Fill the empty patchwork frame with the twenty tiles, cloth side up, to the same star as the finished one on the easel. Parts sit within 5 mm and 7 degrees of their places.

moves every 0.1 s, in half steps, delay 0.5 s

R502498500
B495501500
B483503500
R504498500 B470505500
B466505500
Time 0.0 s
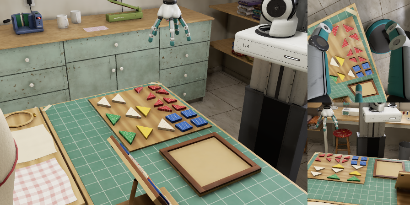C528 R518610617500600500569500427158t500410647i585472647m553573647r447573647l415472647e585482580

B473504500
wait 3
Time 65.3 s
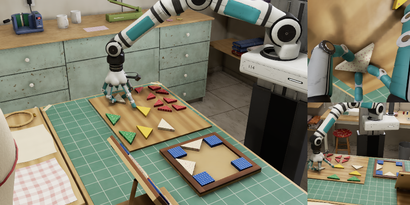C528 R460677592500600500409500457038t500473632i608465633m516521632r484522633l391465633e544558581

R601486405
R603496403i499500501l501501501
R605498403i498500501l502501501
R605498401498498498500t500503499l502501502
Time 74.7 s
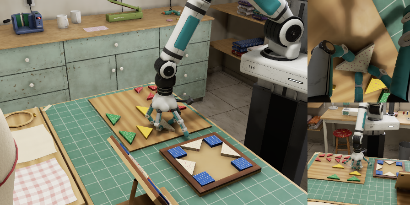C528 R511677535500600500412500452038t500473632i608465633m516522632r485521632l394466635e564528551

R565484403500556500500i497501502l504502503
R567494397498562500500l505502504
R569498399498566500500
R567498401498566498500
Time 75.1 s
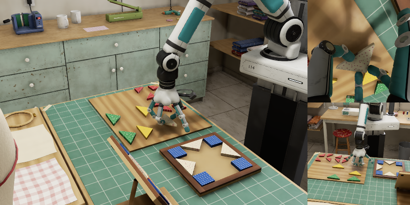C528 R515666528500600500408500462038t500473632i602467638m516522633r485521633l395466636e572521550

R567498401498566498500
R567498399498566500500
R567500399498564500500
R567500399498564500500
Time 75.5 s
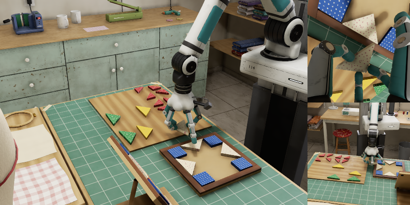C528 R528664509499600500400499499038t500473632i600468639m516522633r485521633l399467638e578519542

R563506404498564500500
R559518414498562498500
R545526434498552498500
R528526458498538500500
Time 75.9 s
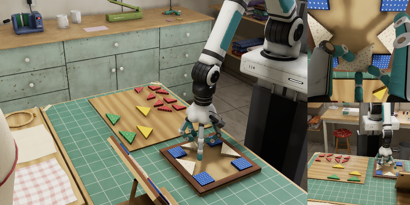C528 R544664485499600500414499551038t500473632i599468640m516522633r485521633l400468640e587520529

R514518480498522500500
hold
hold
hold
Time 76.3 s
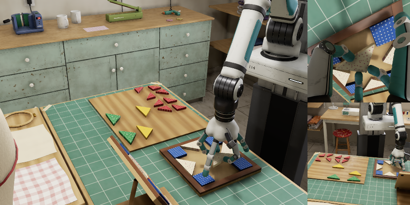C528 R555667467500600500440499580038t500473632i599468640m516522633r485521633l400468640e591523521

R500498502
hold
Rm498499499r503498498
R498498504
